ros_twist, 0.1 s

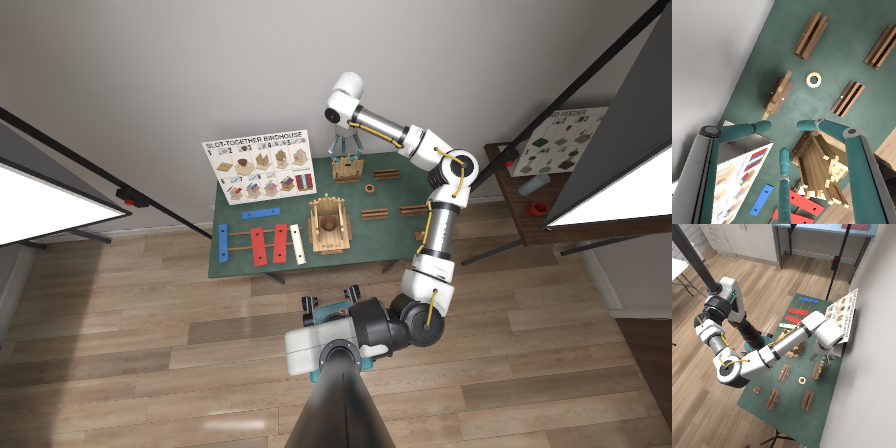R 668 -175 230, 0 0 -100, -99 12 0, 45, tips 0 -29 200, 25 14 199, -25 15 199. Base. Camera 102 -19 995, 35 -7 -93, -21 -98 0

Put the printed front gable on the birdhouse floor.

twist: {linear: {x: 0.069, y: -0.047, z: -0.077}, angular: {x: 0.00, y: 0.00, z: 0.00}}
gripper: {position: 0.045}
thumb: {thumb_x: 0.000, thumb_y: 0.000, thumb_z: 0.000}
index: {index_x: 0.000, index_y: 0.000, index_z: 0.000}
middle: {middle_x: 0.000, middle_y: 0.000, middle_z: 0.000}
cmd_vel: {linear: {x: 0.000, y: 0.000}, angular: {z: 0.00}}
